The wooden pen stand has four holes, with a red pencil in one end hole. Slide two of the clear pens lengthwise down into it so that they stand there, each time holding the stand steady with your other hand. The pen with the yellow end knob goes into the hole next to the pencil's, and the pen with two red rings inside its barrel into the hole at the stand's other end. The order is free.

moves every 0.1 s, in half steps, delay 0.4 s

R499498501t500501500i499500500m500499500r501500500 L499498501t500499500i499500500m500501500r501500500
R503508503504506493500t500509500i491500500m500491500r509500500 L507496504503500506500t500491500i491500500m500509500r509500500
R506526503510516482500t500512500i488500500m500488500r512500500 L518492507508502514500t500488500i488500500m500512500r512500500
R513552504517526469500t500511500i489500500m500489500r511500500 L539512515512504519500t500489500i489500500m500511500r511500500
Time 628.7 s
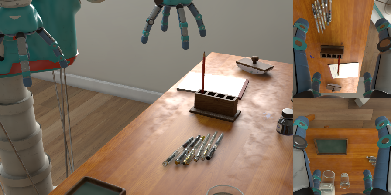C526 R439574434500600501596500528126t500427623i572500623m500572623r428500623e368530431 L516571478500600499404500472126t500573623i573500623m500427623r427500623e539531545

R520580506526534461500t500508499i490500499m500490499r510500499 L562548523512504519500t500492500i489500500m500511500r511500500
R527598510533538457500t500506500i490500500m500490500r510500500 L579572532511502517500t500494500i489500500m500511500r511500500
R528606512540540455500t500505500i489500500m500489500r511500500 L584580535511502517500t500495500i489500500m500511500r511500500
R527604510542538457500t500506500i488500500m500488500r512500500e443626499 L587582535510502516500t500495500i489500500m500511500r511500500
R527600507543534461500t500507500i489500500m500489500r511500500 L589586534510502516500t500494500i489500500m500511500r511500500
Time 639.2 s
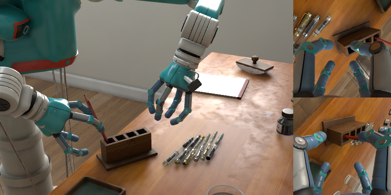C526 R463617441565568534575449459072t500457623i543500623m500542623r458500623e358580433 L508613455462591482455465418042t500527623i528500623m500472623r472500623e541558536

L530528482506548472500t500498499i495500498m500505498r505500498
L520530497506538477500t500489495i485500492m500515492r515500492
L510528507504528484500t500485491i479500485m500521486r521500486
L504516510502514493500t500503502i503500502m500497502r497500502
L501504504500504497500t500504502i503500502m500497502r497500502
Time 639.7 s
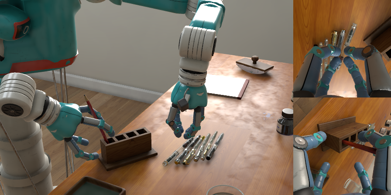C526 R469622444565568533575448459072t500457623i543500623m500543623r457500623e363581436 L520621448488599495413487452013t500514622i512500621m500487621r488500621e539563522

Lt500505503i507500504m500495504r493500504
L499496501t500499500i499500500m500502500r501500500
L499496501t500500501i502500502m500499502r498500502
R503502503 L500500500501498504500t500498499i497500499m500504498r503500499
R504506504 L501506499504498507500t500492496i488500494m500512493r512500494
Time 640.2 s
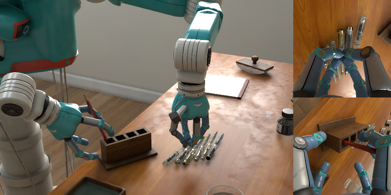C526 R469622444565568533575448459072t500457623i543500623m500543623r457500623e363581436 L523627449500600500404500472007t500511621i508500620m500490621r492500620e538565519

R504508507 L501508499504498510500t500499500i498500499m500502499r501500499
R503506506 L499508499504498510500t500495498i492500496m500508496r507500496
R503506506 L500508500504498510500t500501500i501500500m500501500r499500500
R504506507 L501508499506500509500t500502501i502500501m500498501r498500501
R504506507 L501508499504500507500t500500501i499500500m500501500r501500500
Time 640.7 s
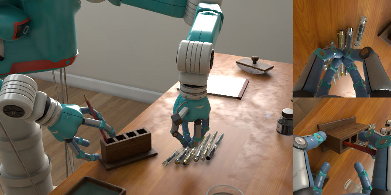C526 R469623444565568533575448459072t500457623i543500623m500543623r457500623e363582437 L523628448496600502404497471002t500508621i507500620m500493620r493500620e538565519

R503508506 L500508500t500498499i496500498m500504498r504500498
R504508504 L500508500501498501500t500493496i490500494m500510494r510500494
R506506506 L500508500t500502501i503500502m500498502r497500502
R506506506 L500508500m500497502
R506506506 L499508501
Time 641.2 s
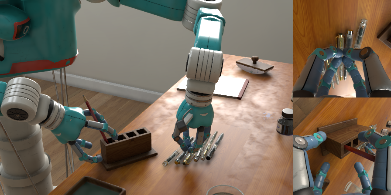C526 R470625445565568533575448459072t500457623i543500623m500543623r457500623e364583438 L523630448489599506405491470006t500510622i508500621m500491622r491500621e537567516

R506504506 L499508501t500501501
R506504506 L500508503
R506506506 L500508503i501500500
R497496500 L500498503
Lr499500501
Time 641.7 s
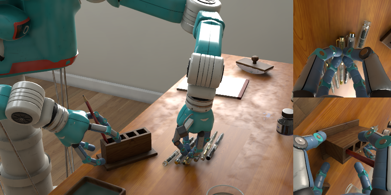C526 R472628447565568533575448459072t500457623i543500623m500543623r457500623e366584440 L523634448488599506405490469008t500511623i510500623m500490623r490500623e536569516

Lm500499501
hold
hold
hold
hold
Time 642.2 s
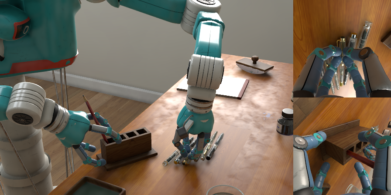C526 R472628447565568533575448459072t500457623i543500623m500543623r457500623e366584440 L523634447488599507405491469008t500511623i511500623m500489623r489500623e536569516

R506504506500502500500 L500498503499500499500t500507500i508500500m500493499r491500500
R514512509 L500498503497500497500t500510500i511500500m500489499r486500500
R517514512 L499498501496502493500m500490500
R515512510 L499498501493502490500r493500500
R508508506 L499498501492500486500t500502500r496500501
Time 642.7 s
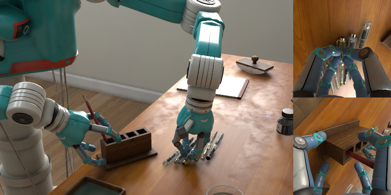C526 R472628447565568533575448459072t500457623i543500623m500543623r457500623e366584440 L523634448488599506405491469009t500511623i511500623m500488624r489500623e536569516

L497500503492500486500i501500500m500499500
R500502503 L499500501r497500501
Rr499500500
Lr496500502
Rt500498501 L499500501499500499500
